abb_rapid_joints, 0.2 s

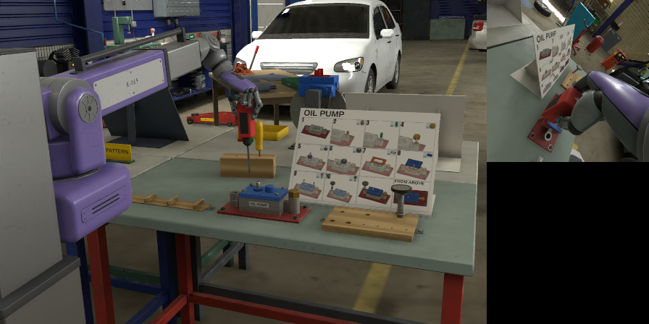R joints 5 96 157 -38 -91 82, 700 -166 270, 1 -2 -100, 1 -100 2, 36, tips 15 20 122, 23 71 123, 5 71 123, -8 29 64, -17 31 57. Torso joints 659. Base. Camera -799 -708 563, 90 34 -27, 34 -94 -3
MoveAbsJ [4.7,96.4,157.3,-37.7,-91.5,82.1], vmax, fine, tool0;
g_MoveTo 35.7;
Set_thumb [14.8,20.5,122.2];
Set_index [22.8,71.5,123.1];
Set_middle [5.3,70.9,122.7];
Set_ring [-7.7,28.6,64.4];
Set_little [-17.0,30.8,56.8];
Set_torso [659.1];
Set_base [0.0,0.0,0.0];

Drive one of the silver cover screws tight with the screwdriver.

MoveAbsJ [5.9,96.3,155.5,-38.5,-97.8,89.4], vmax, fine, tool0;
g_MoveTo 21.2;
Set_thumb [19.2,59.0,106.0];
Set_index [20.9,48.7,117.1];
Set_middle [5.1,50.4,114.7];
Set_ring [-8.0,28.3,64.1];
Set_little [-16.5,30.4,58.2];
Set_base [0.0,-0.2,0.0];
